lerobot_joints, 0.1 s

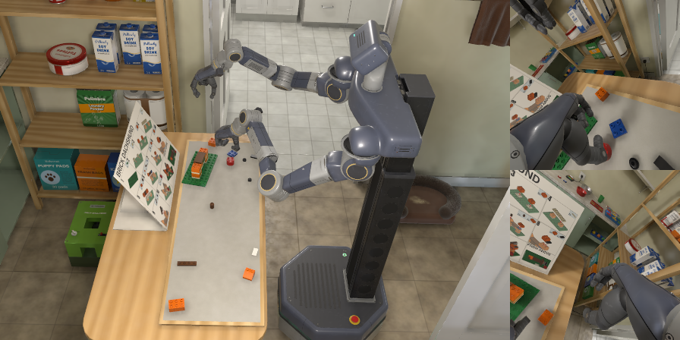R joints 42 74 -49 81 42 -94 29, 609 -303 1091, 0 0 -100, 98 -20 0, 42, tips 15 18 124, 24 75 125, 6 75 125, -10 41 66, -21 39 60. L joints -12 60 -61 69 29 -72 38, 511 -181 921, 0 0 -100, -84 54 0, 23, tips 17 -20 106, 17 -73 107, 6 -44 74, -10 -41 65, -21 -39 59. Torso joints 593. Base. Camera 439 1408 2253, -2 -74 -67, -100 -1 4
{"right_j1.pos": 41.6, "right_j2.pos": 73.8, "right_j3.pos": -48.6, "right_j4.pos": 81.5, "right_j5.pos": 41.9, "right_j6.pos": -94.3, "right_j7.pos": 28.7, "right_grip.pos": 44, "right_thumb_x.pos": 15.0, "right_thumb_y.pos": 18.0, "right_thumb_z.pos": 124.2, "right_index_x.pos": 23.7, "right_index_y.pos": 74.9, "right_index_z.pos": 125.0, "right_middle_x.pos": 6.4, "right_middle_y.pos": 75.1, "right_middle_z.pos": 125.4, "right_ring_x.pos": -9.7, "right_ring_y.pos": 40.6, "right_ring_z.pos": 66.0, "right_little_x.pos": -20.9, "right_little_y.pos": 39.3, "right_little_z.pos": 59.5, "left_j1.pos": -12.4, "left_j2.pos": 60.0, "left_j3.pos": -61.4, "left_j4.pos": 69.2, "left_j5.pos": 28.8, "left_j6.pos": -72.0, "left_j7.pos": 37.9, "left_grip.pos": 24, "left_thumb_x.pos": 16.6, "left_thumb_y.pos": -20.4, "left_thumb_z.pos": 106.3, "left_index_x.pos": 16.8, "left_index_y.pos": -73.2, "left_index_z.pos": 107.4, "left_middle_x.pos": 6.4, "left_middle_y.pos": -43.6, "left_middle_z.pos": 73.9, "left_ring_x.pos": -9.6, "left_ring_y.pos": -41.3, "left_ring_z.pos": 65.2, "left_little_x.pos": -21.1, "left_little_y.pos": -39.1, "left_little_z.pos": 59.3, "t1.pos": 592.8, "forward.pos": 0.0, "left.pos": 0.0, "turn_left.pos": 0.0}

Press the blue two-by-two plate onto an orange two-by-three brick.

{"right_j1.pos": 41.5, "right_j2.pos": 73.8, "right_j3.pos": -48.6, "right_j4.pos": 81.4, "right_j5.pos": 41.9, "right_j6.pos": -94.2, "right_j7.pos": 28.6, "right_grip.pos": 44, "right_thumb_x.pos": 15.0, "right_thumb_y.pos": 17.3, "right_thumb_z.pos": 124.2, "right_index_x.pos": 23.7, "right_index_y.pos": 75.0, "right_index_z.pos": 124.9, "right_middle_x.pos": 6.4, "right_middle_y.pos": 75.1, "right_middle_z.pos": 125.4, "right_ring_x.pos": -9.7, "right_ring_y.pos": 40.8, "right_ring_z.pos": 65.7, "right_little_x.pos": -21.3, "right_little_y.pos": 39.2, "right_little_z.pos": 58.8, "left_j1.pos": -13.6, "left_j2.pos": 57.9, "left_j3.pos": -62.5, "left_j4.pos": 68.9, "left_j5.pos": 28.6, "left_j6.pos": -69.2, "left_j7.pos": 36.1, "left_grip.pos": 24, "left_thumb_x.pos": 16.5, "left_thumb_y.pos": -19.8, "left_thumb_z.pos": 106.1, "left_index_x.pos": 16.9, "left_index_y.pos": -73.4, "left_index_z.pos": 107.5, "left_middle_x.pos": 6.4, "left_middle_y.pos": -43.4, "left_middle_z.pos": 73.2, "left_ring_x.pos": -9.6, "left_ring_y.pos": -40.3, "left_ring_z.pos": 66.2, "left_little_x.pos": -21.1, "left_little_y.pos": -39.0, "left_little_z.pos": 59.5, "t1.pos": 592.9, "forward.pos": 0.0, "left.pos": 0.0, "turn_left.pos": 0.0}
